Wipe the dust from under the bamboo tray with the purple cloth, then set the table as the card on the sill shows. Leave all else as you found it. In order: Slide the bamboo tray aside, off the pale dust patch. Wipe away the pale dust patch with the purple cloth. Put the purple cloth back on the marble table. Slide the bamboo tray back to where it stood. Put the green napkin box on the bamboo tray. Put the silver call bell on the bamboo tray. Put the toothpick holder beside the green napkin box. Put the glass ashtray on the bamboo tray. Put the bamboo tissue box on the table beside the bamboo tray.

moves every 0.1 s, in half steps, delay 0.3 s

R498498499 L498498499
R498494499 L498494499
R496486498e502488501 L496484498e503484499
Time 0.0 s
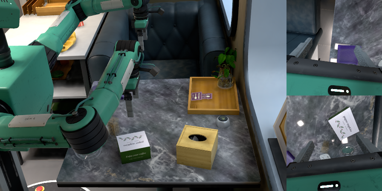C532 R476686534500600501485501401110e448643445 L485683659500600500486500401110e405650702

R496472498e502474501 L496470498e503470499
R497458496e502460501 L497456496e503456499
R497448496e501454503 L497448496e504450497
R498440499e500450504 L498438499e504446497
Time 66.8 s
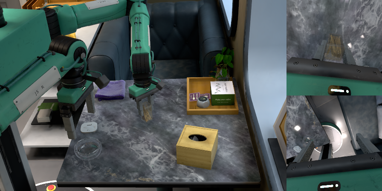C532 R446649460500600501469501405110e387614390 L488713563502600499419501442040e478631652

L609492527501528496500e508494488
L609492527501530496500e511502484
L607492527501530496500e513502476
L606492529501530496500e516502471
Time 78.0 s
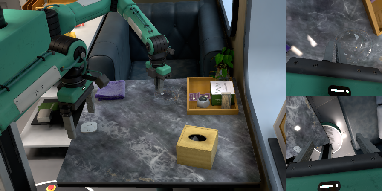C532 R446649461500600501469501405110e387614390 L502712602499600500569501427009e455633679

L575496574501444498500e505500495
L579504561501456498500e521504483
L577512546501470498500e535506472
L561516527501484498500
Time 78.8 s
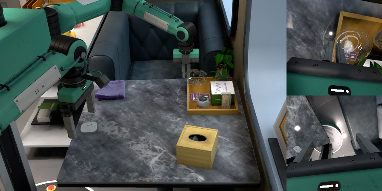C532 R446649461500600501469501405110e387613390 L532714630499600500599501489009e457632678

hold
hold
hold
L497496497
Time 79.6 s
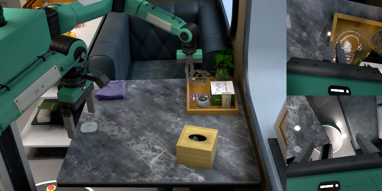C532 R446649461500600501468501405110e387614390 L535715630500600500600500490009e458633677

L508504500
L518514501
L516528500
L506534500
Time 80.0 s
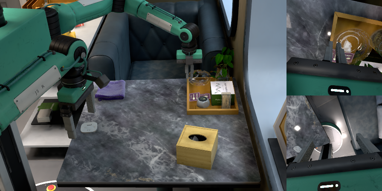C532 R446649461500600501468501405110e387614390 L535715630500600500600500490009e458633677

L500530500
L498518499
L498506499
L496506501499500502519
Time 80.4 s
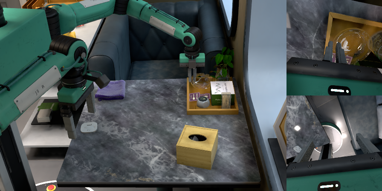C532 R446649460500600501469501405110e387614390 L538721630500600500600500490009e461635674

hold
hold
hold
hold
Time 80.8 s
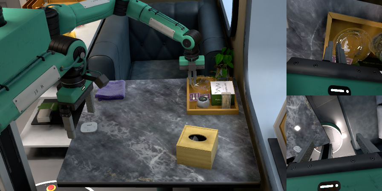C532 R445649460500600501469501405110e387614390 L539723630502600500600498490010e461636674

hold
hold
L499480498502502501500
L498462493502504501500
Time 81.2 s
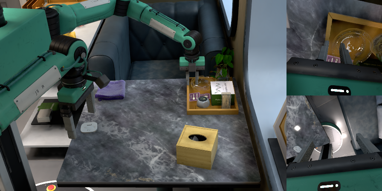C532 R446649461500600501469501405110e387614390 L538724630500600500600500490028e461636673

L497440474500510500500
L492432452500520500500e510474492
L492444423500532500500
L489464402500542500500
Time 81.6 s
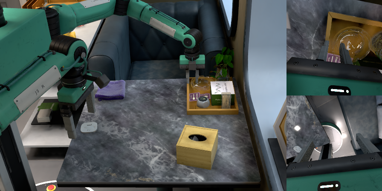C532 R446649461500600501469501405110e387614390 L538720630500600500599500489028e461635674

L490478394500546500500
L488482393500546500500
L488484391500546500500
L488484391500548500532e545494440
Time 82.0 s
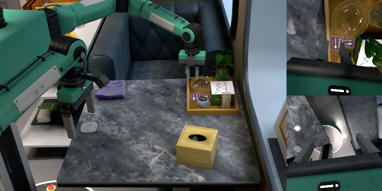C532 R446649460500600501468501405110e387614390 L537710615500600500595500468028e465632670

L488484391500548500500e544490437
L488484391498546499500e544496431
L488486393499546502500e539500432
L490484394499546502500e538496428
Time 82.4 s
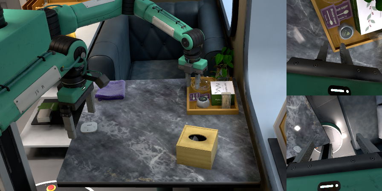C532 R446649460500600501469501405110e387614390 L535707593500600501579500438041e473631660

L488484393500548500500
L488484393498548499500
L490484394498546499500
L490484394500546500500e529498410
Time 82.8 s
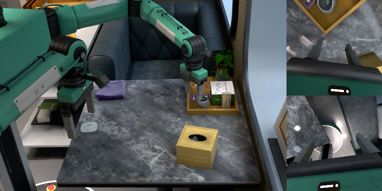C532 R446649460500600501469501405110e387614390 L533704570500600500554500416060e482630646

L488484393500546500500e526494405
L488484393500546500500e521496406
L488486393498546499500e516502405
L489484395499546498500e512502404
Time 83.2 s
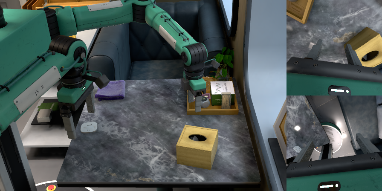C532 R446649460500600501469501405110e387614390 L531701548500600500522500402060e488630629

L490484400499544498500e507502405
L492486409500540500500e502502409
L492490431500530500500
L493492457500520500500
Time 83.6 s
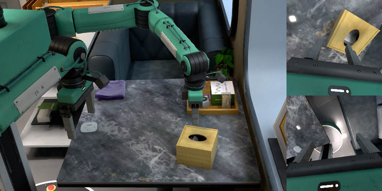C532 R446649460500600501468501405110e387614390 L529698525500600500488500401060e491629610

L497496481498510499500
hold
hold
hold
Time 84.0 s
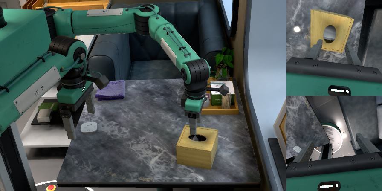C532 R446649460500600501469501405110e387614390 L527696510500600501466501406060e492629595

hold
hold
L499498504
L498498506
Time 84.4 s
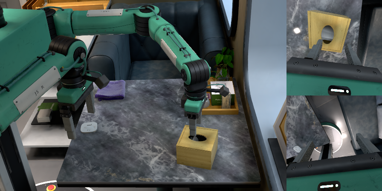C532 R446649460500600501469501405110e386614390 L527696509500600500465500406060e492629595

L498498506
hold
hold
L497512497
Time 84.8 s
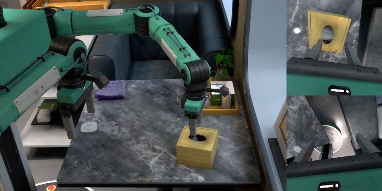C532 R446649460500600501468501405110e386614390 L527696509500600500465500406060e492629595

L496528491
L495548482
L494558478
L494560484e495534472
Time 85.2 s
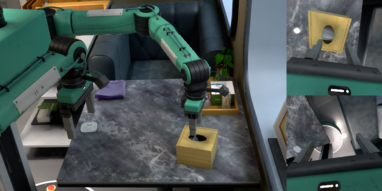C532 R446649460500600501468501405110e386614390 L527697509500600500465500406060e492630595

L497552495e497526481
L498542501
L498530501
L499514502
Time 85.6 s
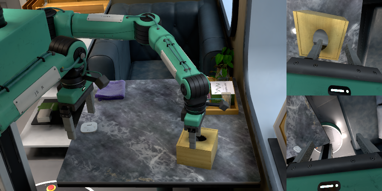C532 R446649460500600501469501405110e387614390 L527708505500600500465500406060e491636590

hold
L497500503
L497500503500500500494
hold
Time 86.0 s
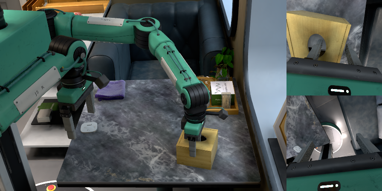C532 R446649460500600501469501405110e387614390 L527715505500600500465500406060e490640589

L499498502500500500494
hold
L498496501500500500494
hold
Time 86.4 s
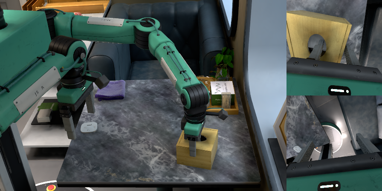C532 R446649460500600501469501405110e387614390 L527716505500600500465500406054e490640589

L499498502500500500494
hold
hold
hold
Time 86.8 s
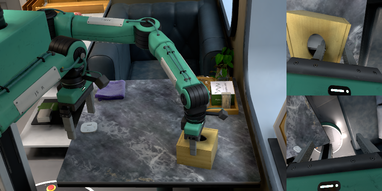C532 R446649460500600501469501405110e387614390 L526715505500600500465500406042e490640589

L499498502501500498494
L499490502
L499476504
L508464515500498500500
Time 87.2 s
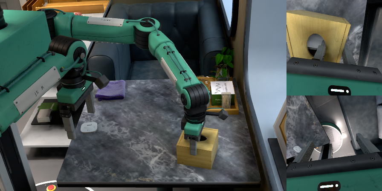C532 R446649460500600501469501405110e387614390 L526715505500600500465500406040e490640589

L525462536500494500500
L545472556500490500500
L555488571500486500500
L561500579500486500500e503504534
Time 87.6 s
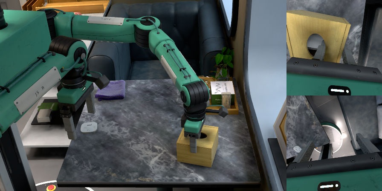C532 R446649460500600501469501405110e387614390 L527712505500600500465500406040e491638590

L563506581501486498500e501502534
L563504579501486498500e501500525
L561504579501484498500
L560504576500486500500
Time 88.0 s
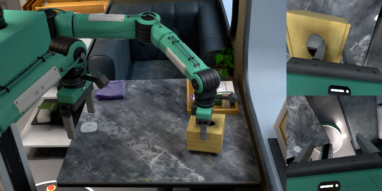C532 R446649460500600501469501405110e387614390 L538709519499600500474500404040e491637598

L555504571502488501500
L546502558502490499500
L532500542501492498500
L516498525
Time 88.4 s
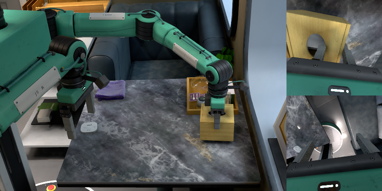C532 R446649460500600501468501405110e386614390 L551711535500600500484500401040e491638605

hold
L499496502
hold
hold
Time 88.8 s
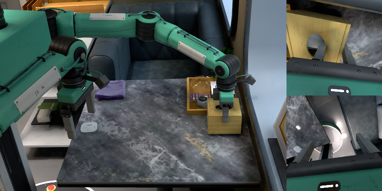C532 R446649460500600501468501405110e387614390 L559712544500600500489500401040e491639607

hold
hold
hold
L496496499
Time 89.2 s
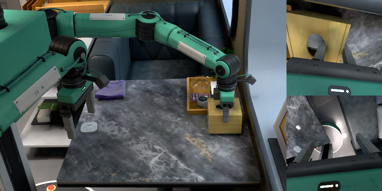C532 R446649460500600501469501405110e387614390 L559712544500600500489500401040e491639607

hold
hold
hold
L511502505502498501500
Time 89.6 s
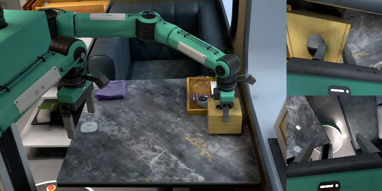C532 R446649460500600501469501405110e387614390 L559712544500600500489500401040e491639607

L523510508
L523514506
L519514505
L509506505
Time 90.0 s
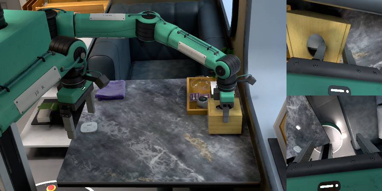C532 R446649460500600501469501405110e387614390 L560712544500600500490500401040e491640606

L501502504501500498516
hold
hold
L498500501500500500500
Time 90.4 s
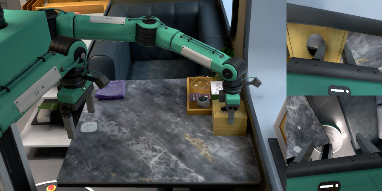C532 R446649460500600501469501405110e387614390 L564715545500600500490500400040e491642601

hold
hold
hold
L498482501
